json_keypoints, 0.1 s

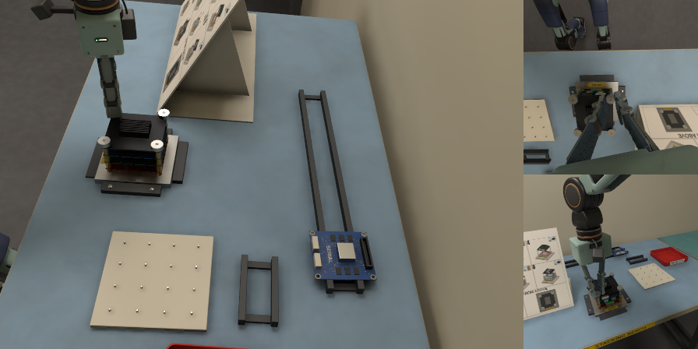R 376 182 101, 0 0 -100, -24 97 0, 17. Base. Camera 585 -499 675, 6 68 -73, 100 1 9
{"arm": {"points": [376.3, 182.6, 220.9, 381.0, 164.3, 101.0, 371.9, 200.5, 100.9]}, "base": [0.0, 0.0, 0.000]}

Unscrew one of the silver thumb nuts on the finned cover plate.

{"arm": {"points": [376.4, 182.6, 219.9, 375.8, 156.1, 100.0, 377.1, 208.7, 99.9]}, "base": [0.0, 0.1, 0.000]}
